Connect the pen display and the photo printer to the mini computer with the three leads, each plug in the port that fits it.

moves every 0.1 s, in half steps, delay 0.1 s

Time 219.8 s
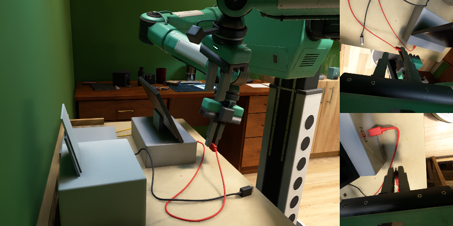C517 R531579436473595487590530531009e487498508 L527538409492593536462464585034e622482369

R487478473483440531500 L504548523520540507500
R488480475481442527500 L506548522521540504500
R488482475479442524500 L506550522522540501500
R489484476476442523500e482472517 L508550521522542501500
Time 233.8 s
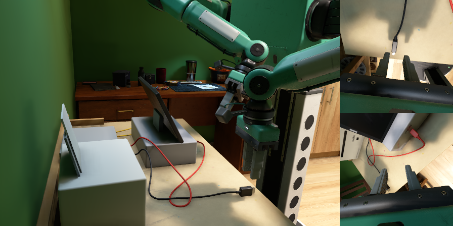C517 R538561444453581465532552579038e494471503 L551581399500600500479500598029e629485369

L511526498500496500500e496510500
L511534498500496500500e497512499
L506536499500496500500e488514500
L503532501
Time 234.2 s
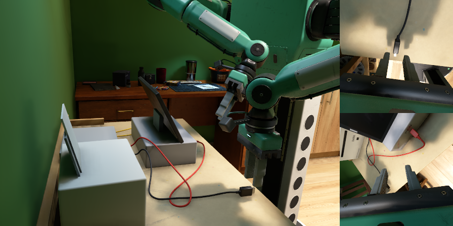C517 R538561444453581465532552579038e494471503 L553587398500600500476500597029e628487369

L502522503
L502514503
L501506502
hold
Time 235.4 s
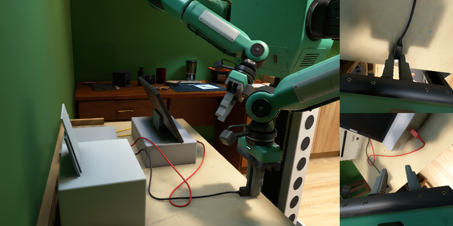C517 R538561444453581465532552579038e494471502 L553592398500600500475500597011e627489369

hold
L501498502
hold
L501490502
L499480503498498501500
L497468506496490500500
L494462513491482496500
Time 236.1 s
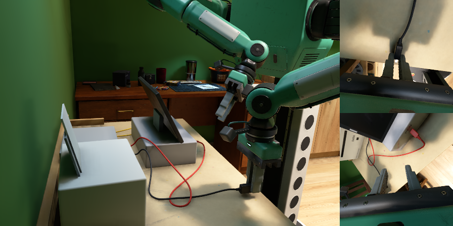C517 R538561444453581465532552579038e494471502 L553588398500600499472501596011e628487369

L487466521484466493500
L482474529481452490500e434486506
L481482532479444487500e418492510
L482484533479438484500e408494516
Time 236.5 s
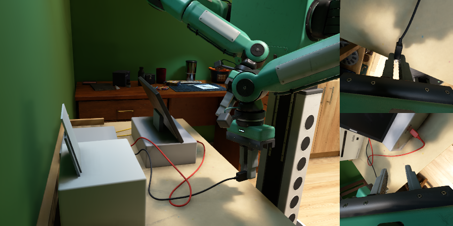C517 R538561444453581465532552579038e494471503 L550583404510599488443516581011e616485370

L482484536480436481500
L484484537482436480500
L486486540485436478500
L485484541488438479500
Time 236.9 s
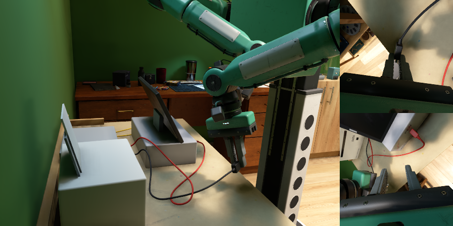C517 R538561444453581465532552579038e494470502 L546580411532594485417535543011e598485374

L485484541491438477500
L486484540495438475500e449512520
L486484543498438476500e455510519
L483482547500438477500
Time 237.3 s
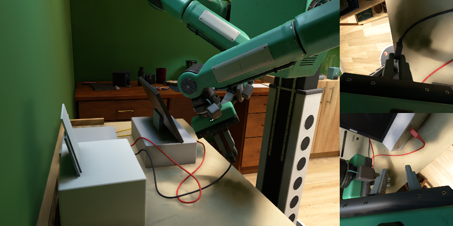C517 R538561444453581465532552579038e494471502 L543577420552586501414552500011e587488379

L481482548504436475500
L480484549507436475500
L480484549509436476500
L478482550511438480500
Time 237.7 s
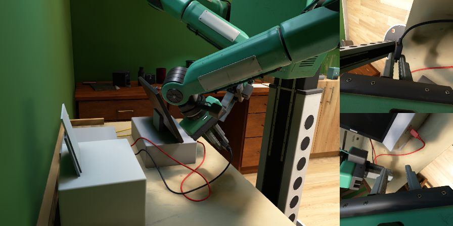C517 R538561444453581465532552579038e494471502 L538573430559574532435567466011e583492381

L476482551514438480500
L475482549518436483500
L474484547519438485500
L474484543518444487500
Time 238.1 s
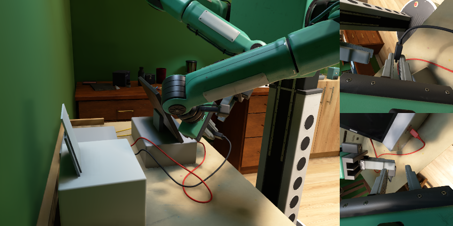C517 R538561444453581465532552579038e494471502 L532570440546560566465580451011e589498379

L481488532516458491500
L487492521509472495500
L495496512503486498500
L499496505
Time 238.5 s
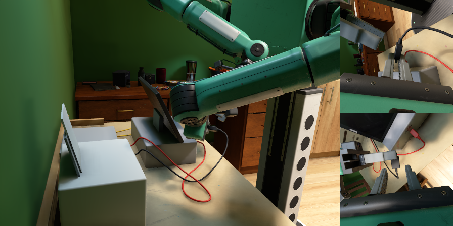C517 R538561444453581465532552579038e494471502 L529568445532552579481585451011e593501377

hold
L501498502500500500500
hold
R497502499
R495508496497502499500
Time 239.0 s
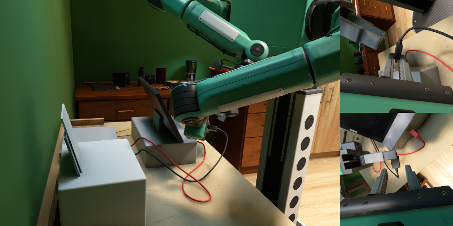C517 R538561444453581465532552579038e494471502 L529568445532552579481585451011e594501377

R489518493497504499500
R484526488
R484526488500502500500
R488522491
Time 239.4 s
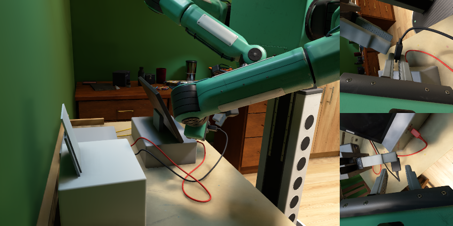C517 R535566442452581465533553578038e494475502 L529568445532552579481585451011e594501377

R493516495
R494510497
hold
hold
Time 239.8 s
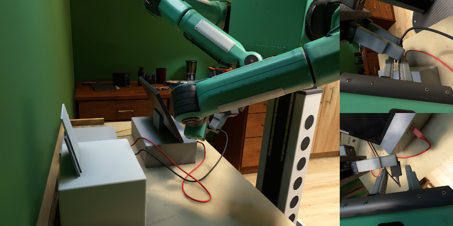C517 R533569440452581466534553578038e493477502 L529568445532552579481585451011e594501377

R500498504499500498462
hold
hold
hold
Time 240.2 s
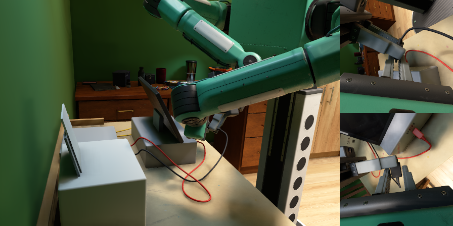C517 R533569440453581466534553578020e493477502 L529568445532552579481585451011e594501377

hold
hold
L499498503500500500517
hold
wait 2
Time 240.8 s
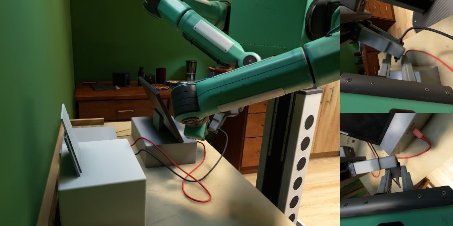C517 R533569440453581466534553578020e493477502 L529568445532552579481585451028e593501377

R501498502 L499494498
L496488489
R499500510503496501500 L489478474498502501500
R496502525505488501500 L483470459497504502500
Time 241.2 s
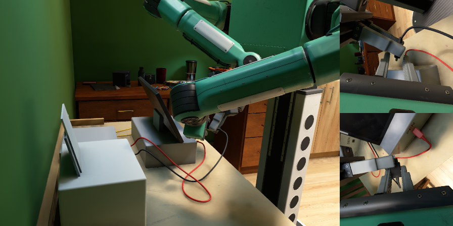C517 R533569440453581466534553578020e493477502 L528567443532552579481585451028e593500377

R490508547511474498500 L485468458490512506500
R483516574520458498500 L491478473478524515500
R476524595529452497500 L496488489470536520500
R473532601537452500500 L501494497463544524500
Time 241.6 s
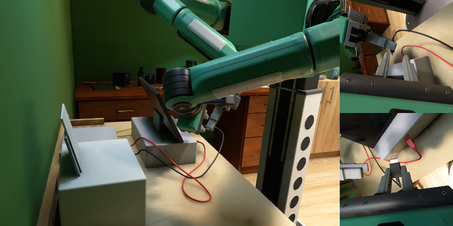C517 R530572452462586465514543589020e485472512 L526561435537563568467577446028e589492378

R472540599540456502500e481470534 L503496501461548529500
R473548594546460504500 L503496501463550533500
R476546579541466504500e493498511 L499496503467550535500
R477536557532474503500e487518514 L498496504473548537500
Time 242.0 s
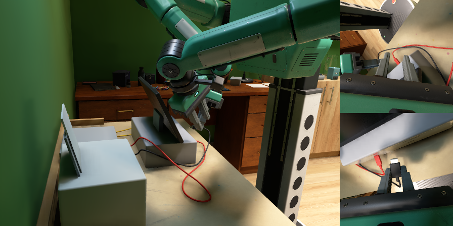C517 R524582473470594482482513598020e482468517 L526561435538586533432550446028e585481380

R482524533522484501500e482526517 L496496505479538531500
R487510514e483528519 L496496505483526523500
R494502506503498501500e489518513 L498496504490516515500
Re493510508
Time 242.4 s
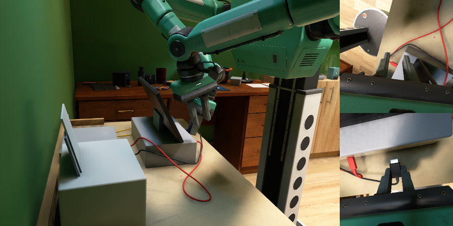C517 R521586479471595491473501596020e479473521 L525561435524596511412526460028e585476381

R501498502
hold
hold
hold
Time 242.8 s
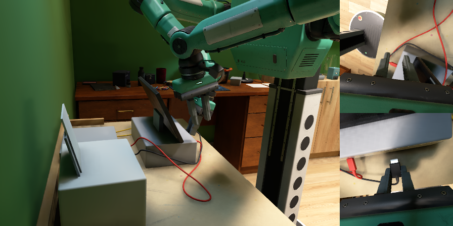C517 R521586479470595491472500596020e479473521 L525560435523597510411525461028e585476381

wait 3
R495498503501500502500 L489514509494500510472
R489500502 L476530514490500522500
R487500501499500503500 L468546516486502529500e482510508
R489500502499500503500 L466554517486500531500e478514510
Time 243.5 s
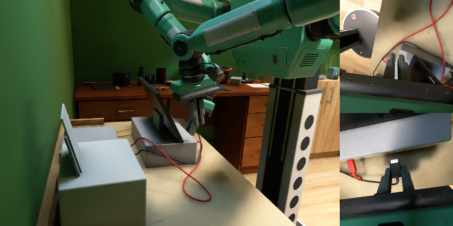C517 R519586478470595492473500596020e478473521 L521565437512599505409514460000e583477382

R494498501 L479548512491500521500e483518507
L494536506
R501498502 L499522503
L501512502
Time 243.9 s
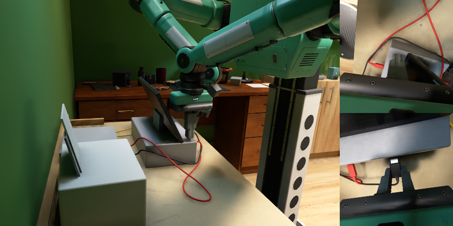C517 R518586478469595491473500596020e478473522 L517575438501600500408501460000e580481383

L501504502
hold
hold
R497498499e495508507 L501504502
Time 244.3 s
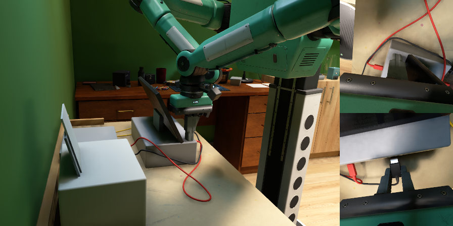C517 R518586478469595491473500596020e478473521 L517576438500600500408500460000e580481383

R493498500e490516515 L501506502
R490500499498502501500e484522521 L501508502
R488500500e488516516 L501510502
R488500500e493508511 L501512502
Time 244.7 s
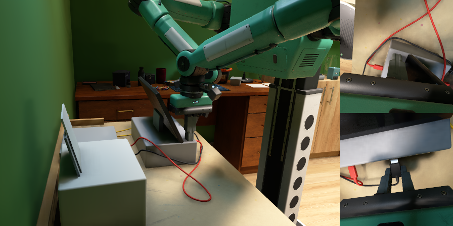C517 R517586478468594491473500596020e476476525 L517576438500600500408500460000e580481383

R487500498e493504511
R487500498 L503514501
R489500497499500503500
R490500499
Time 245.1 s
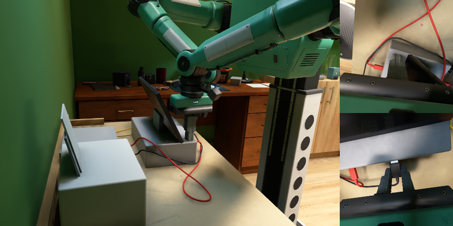C517 R516586478469595491473500596020e475477526 L517576438500600501408500460000e580481383

hold
hold
R485500497
R479500496
R475500493
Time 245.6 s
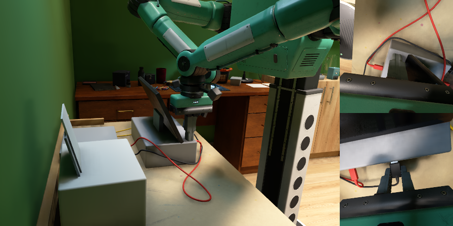C517 R515586477469595491473500596020e475477526 L517576438500600501408500460000e580481383

R476500495
R478500494
hold
hold
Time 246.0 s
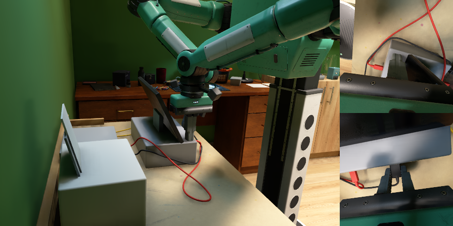C517 R515586477470595491472500596020e475476527 L517576438500600501408500460000e580481383

R490500499
R500500500
R501500502
hold
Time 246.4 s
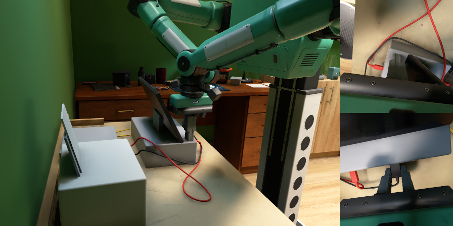C517 R515586477468594491473500596020e475477526 L517576438500600501408500460000e580481383

R501500502
hold
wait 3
R501500502500500500513
hold
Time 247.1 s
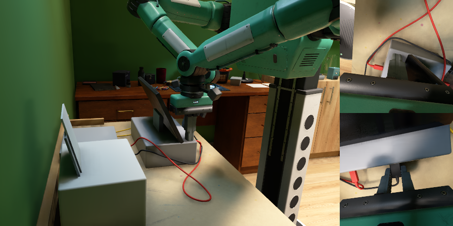C517 R515586477468594491473500596021e475477526 L517576438500600501408500460000e580481383

hold
hold
R500496500 L501512502
R501490502 L501504502
R504478502 L501490502
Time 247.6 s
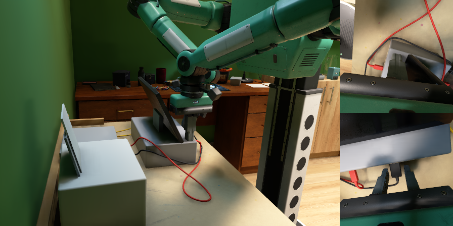C517 R515586477468594491473500596033e475476526 L517576438500600501408500460000e580481383

R504456502 L501466502
R498434501 L501442502498502501500
R484418496 L495430503497510506500
R464412490502498499500e496428546 L484428505497518511532e511460498
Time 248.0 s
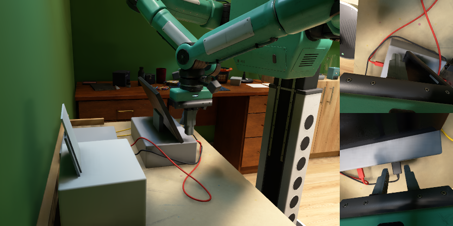C517 R514575477468594491473500596033e475466530 L517567438499600500408499462000e582476382

R451410487e496430553 L471426503497530518500e513460499
R446412483e496440558 L463426503495540524500e516466495
R442414483500498500500e496448558 L461428504496542525500e520476495
R437412483e497454559 L461430504499542526500e523482491
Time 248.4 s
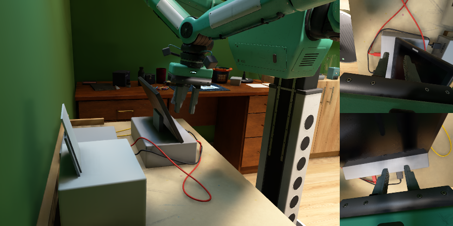C517 R504556474469595491472500596033e474452543 L510552439484599499402484485032e586468382

R430420487e496466558 L460434507502542527500e525490490
R422430489499500498500e495478556 L458440508503544526500e522500490
R416450491501498495500 L454450508507546524500e517510490
R413474490503496494500 L449460508509546523500
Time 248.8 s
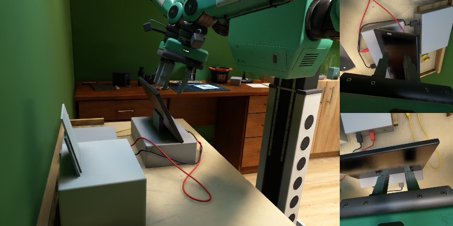C517 R488539471470595490471501596033e473446555 L501538440467594509408466517032e592467379

R411508489505492488500 L448468509510546522500
R412536491507490484500 L450474513510546522500
R416556495509488483500 L448488518512544521500
R423568498508484486500 L445502525513540518500
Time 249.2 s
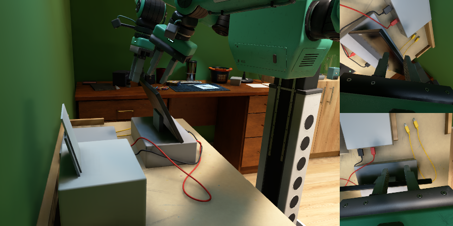C517 R468543468481598493465500594033e469457558 L489531442458586529425449543032e591474378

R430576503506482487500 L441520534513536515500
R437580506506482490500e487566485 L441532541512532514500
R438584508504482491500e490564483 L445542545510526510500
R438584508504480491500 L452546549508520507500
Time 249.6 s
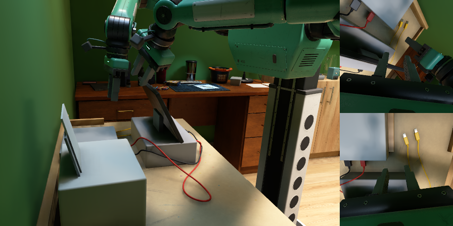C517 R452560469491600496453499588033e466471556 L476536449460578548444438554032e580488383

R441582509506480490500 L456546548505516504500
R444576507505482493500 L462542545504514502500
R459558505504488495500 L472530535504510502500
R477534504502492496500 L482518522504506502500
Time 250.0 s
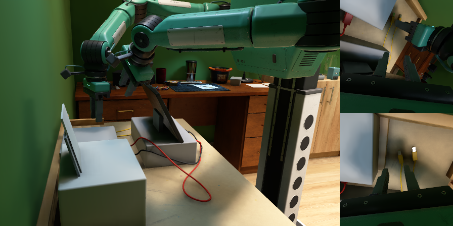C517 R439578471499600499441500581033e465485552 L466546459464575556452434558032e570497390

R492512502 L494506510501504502500
L502500503
hold
hold
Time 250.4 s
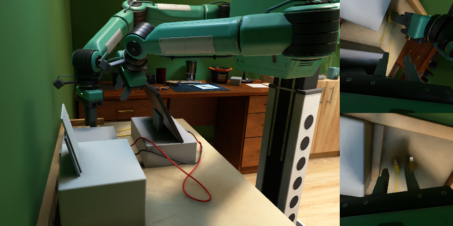C517 R437581471500600500439500579033e465487551 L465548461465574557454433558032e569498391

hold
hold
R502498499 L502498499
R503498498 L503498498
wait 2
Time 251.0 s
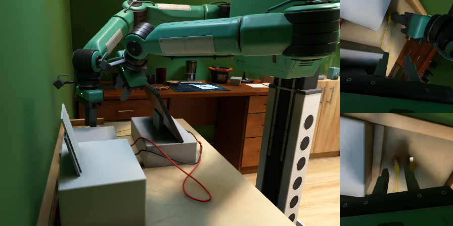C517 R437581471500600500439500579033e465487551 L465548461465574557454433558032e569498391

hold
R501504502
R501514502
R502526499
R501532497
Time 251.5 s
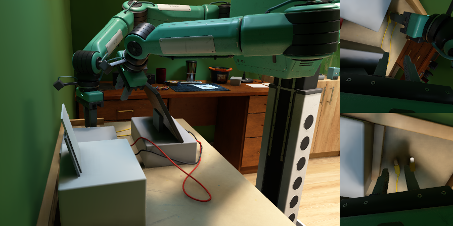C517 R437583471500600500439500579033e465489550 L465548461465574557454433558032e569498391

R502534499
R501532502
R503524501
R503514501
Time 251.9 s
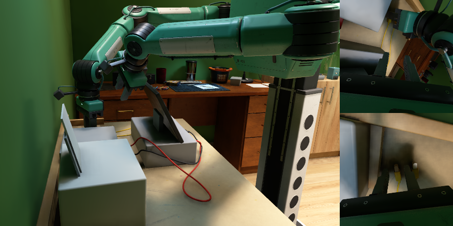C517 R437591470500600500439500580033e466494548 L465548461465574557454433558032e569498391

R501504502
hold
R503498501498502501467
hold
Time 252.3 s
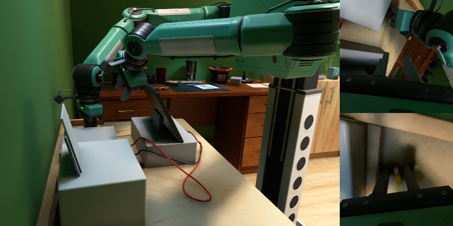C517 R437592470500600500439500580032e466494548 L465548461465574557454433558032e569498391

hold
hold
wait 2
R503490501 L501500502
R503480501 L499504503501502502500
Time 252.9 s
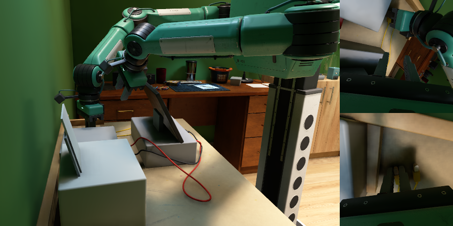C517 R437592470500600500440500580012e466494549 L465548461465574557454433558032e569498391

R506464499495500496500 L498508504503506501500
R515452498488502491500 L496512505504506502500
R526446497476504482500e489490548 L493514508504506502500
R535444493466506473500e489502564 L493514508504508502500
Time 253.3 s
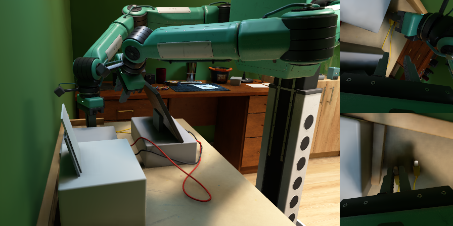C517 R439584470505600493441508580012e464490556 L463551461466573560457431559032e568502393

R540440489456508468500e490518579 L492514507504508502500
R544440488450508466500e493532585 L492516507504508502500
R544440488450508466500e500540583 L493516508504508502500
R540442489454508469500e504542571 L494514506504506502500
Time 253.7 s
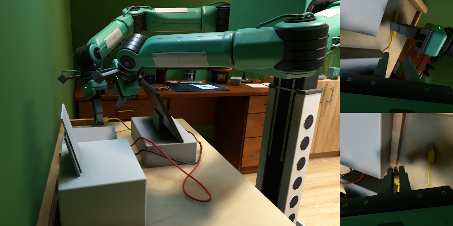C517 R447572467525589461451547574012e463495575 L461555463469570564462429559032e565507396

R529454490465506476500 L497508502503504501500
R519472493478504485500 L501506502501504502500
R510486497489502493500
hold
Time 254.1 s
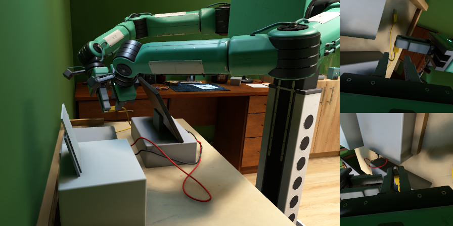C517 R452564466535573441463569563012e464500583 L460557464471569566465428559032e565509397

L502496499
hold
R504498500
hold
L502500503
